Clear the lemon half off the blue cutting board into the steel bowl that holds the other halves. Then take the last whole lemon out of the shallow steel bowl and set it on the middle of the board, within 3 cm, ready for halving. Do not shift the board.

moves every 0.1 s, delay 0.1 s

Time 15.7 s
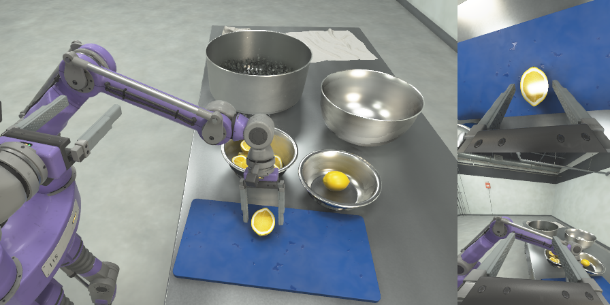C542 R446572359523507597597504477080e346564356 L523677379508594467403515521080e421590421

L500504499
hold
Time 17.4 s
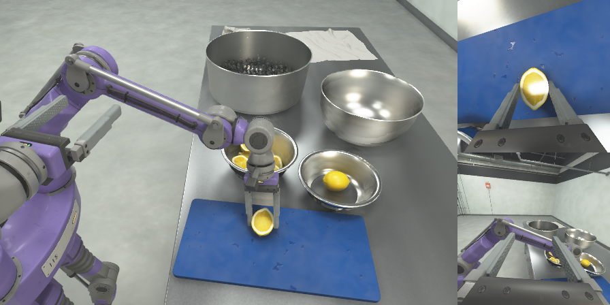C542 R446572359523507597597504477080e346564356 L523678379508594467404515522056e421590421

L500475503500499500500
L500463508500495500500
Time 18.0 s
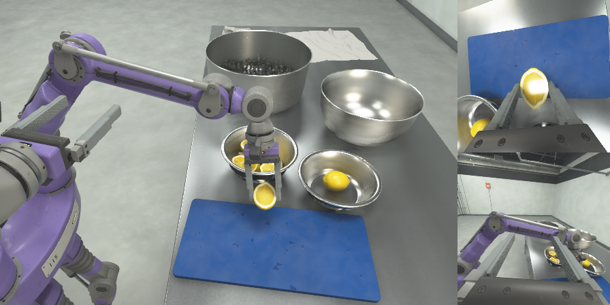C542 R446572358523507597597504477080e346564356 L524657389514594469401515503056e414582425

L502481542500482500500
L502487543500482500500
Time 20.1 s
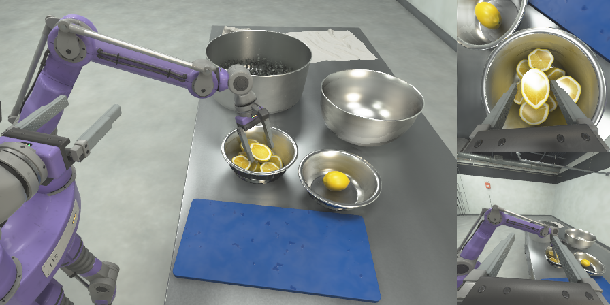C542 R446572359523507597597504477080e346564356 L526669439530594485422515440071e410579438

hold
L500487500
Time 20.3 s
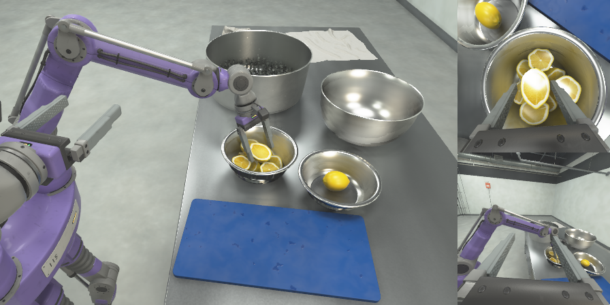C542 R446572359523507597597504477080e346564356 L526669439530594485422515440071e410579438

L504474499499499500508
L516467493496493497500
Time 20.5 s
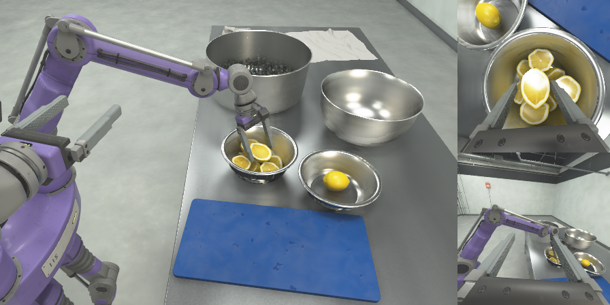C542 R446572359523507597597504477080e346564356 L527665439530594485422515439071e409578438

L529468488494488495500
L539477484492485494500
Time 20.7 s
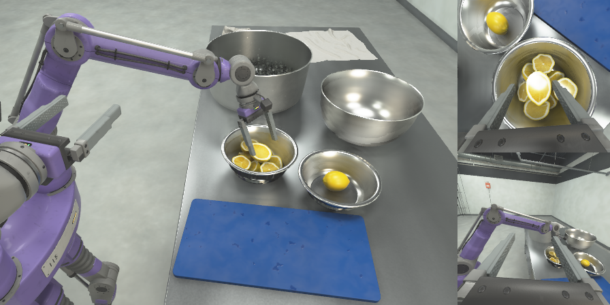C542 R446571359523507597597503477080e346564356 L531658438534593483426515434079e410579437

L544488482492484493500
L545496482492483493500
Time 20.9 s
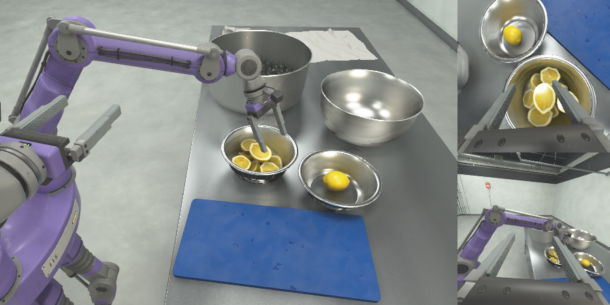C542 R446571359523507597597503477080e346564356 L537654435538591482432514428079e412580437

L544501482492484493500
L543506483492484493500
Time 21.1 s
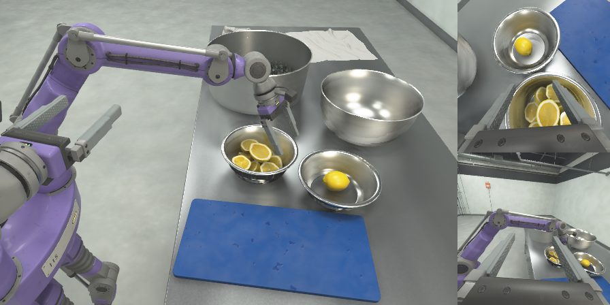C542 R446572359523507597597504477080e345564356 L549653430546587482445512417079e419586435

L542510484492484493500
L540515485492484493500
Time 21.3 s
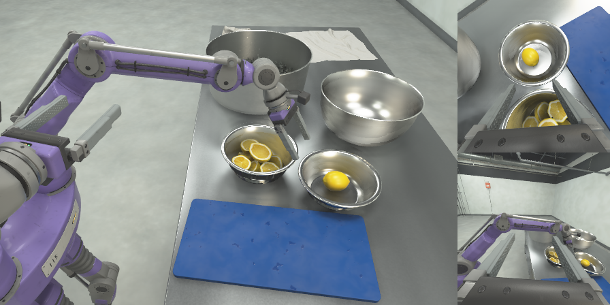C542 R446572359523507597597503477080e345564356 L558655426552584483456509411079e424591434

L537518486492486494500
L530518488494489495500
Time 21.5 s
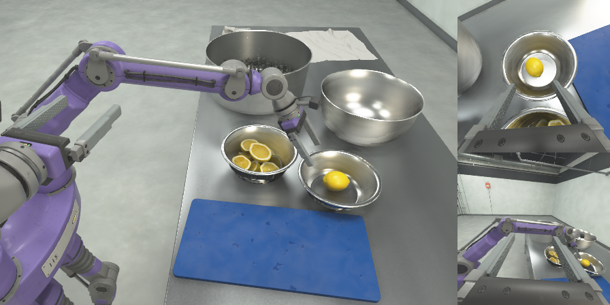C542 R446572359523507597597504477080e345564356 L566658423557580484467505406079e428597433

L521516492496492496500
L511510496
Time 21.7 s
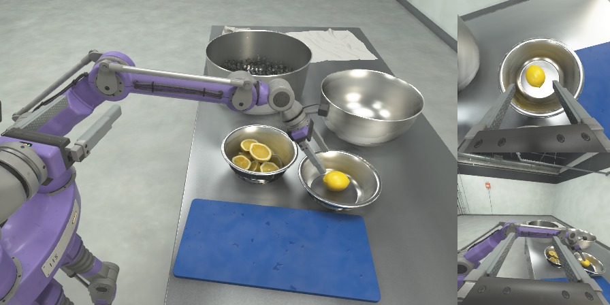C542 R446572359523507597597504477080e345564356 L572662421561578485474502403079e431602432

hold
L500500500
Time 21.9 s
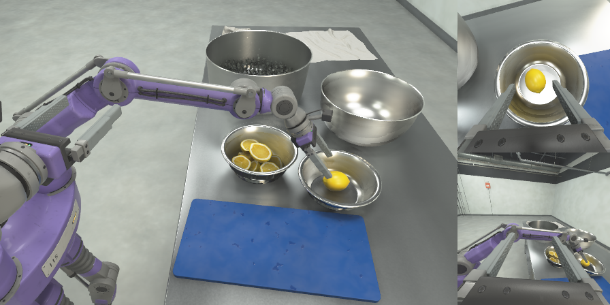C542 R446572359523507597597504477080e346564356 L574664420562577486476501403079e432603431

hold
L501502499500499500496
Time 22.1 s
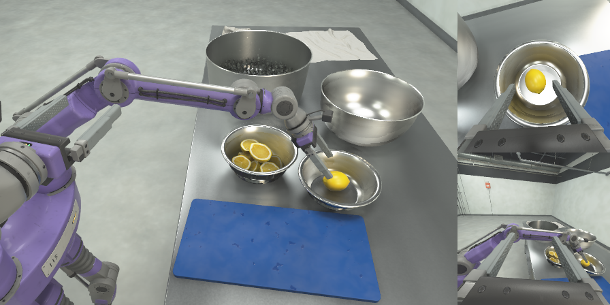C542 R446572359523507597597503477080e346564356 L574664420562577486476502403079e432603431

L507512497
L514523495
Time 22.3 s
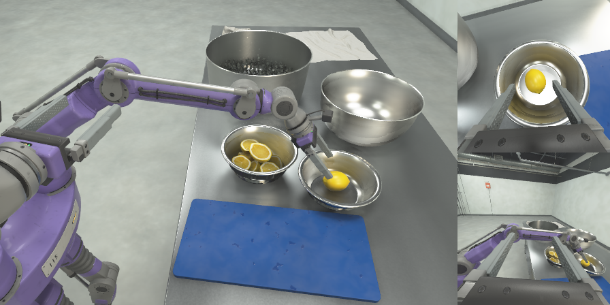C542 R446571359523507597597503477080e346564356 L575665420562577486477502403077e433604431

L517529495
L516529496
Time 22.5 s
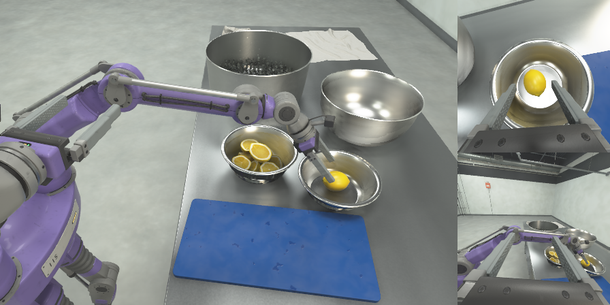C542 R446572359523507597597504477080e345564356 L578670419562577486477502403075e437611430

L513524497
L510518498
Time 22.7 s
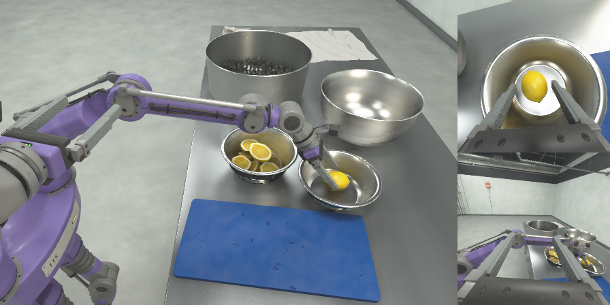C542 R446572359523507597597504477080e345564356 L581675418562577486477502403075e438615430

L505509499
L502503500
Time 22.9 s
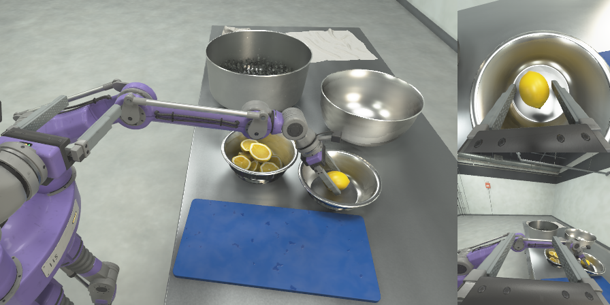C542 R446572359523507597597504477080e345564356 L583680417562577486477502403075e441621430

L500500500
L500500500500500500494
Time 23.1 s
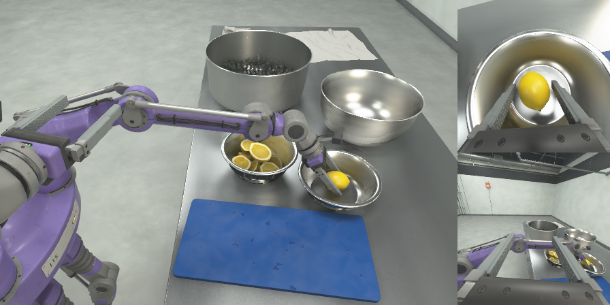C542 R446572359523507597597503477080e346564356 L583680417562577486477502403075e441621430

hold
L500500500500500500494
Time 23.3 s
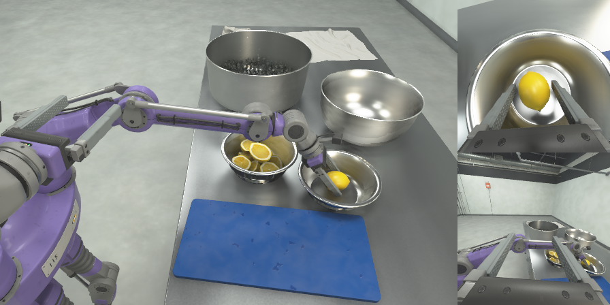C542 R446572359523507597597503477080e346564356 L583680417562577486477502403070e441621430

L500500500500500500494
L500500500500500500494
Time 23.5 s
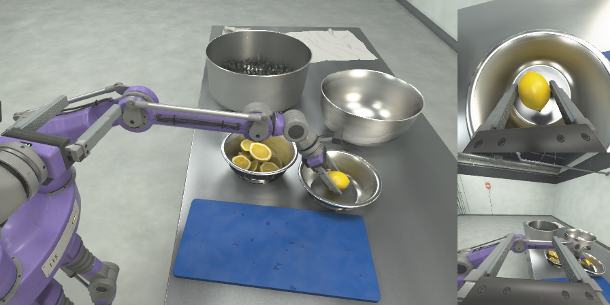C542 R446572359523507597597504477080e346564356 L583680417562577486477502403064e441621430

L500500500500500500494
L500500500500500500494
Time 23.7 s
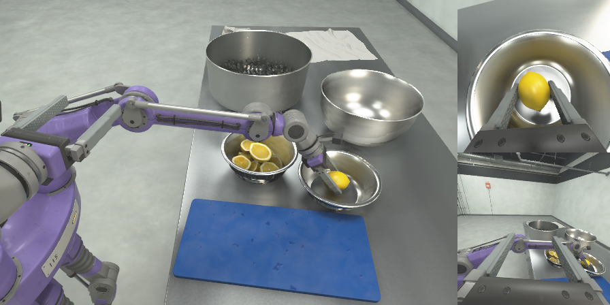C542 R446572359523507597597504477080e346564356 L583680417562577486477502403059e441621430

hold
L500500501500500500494
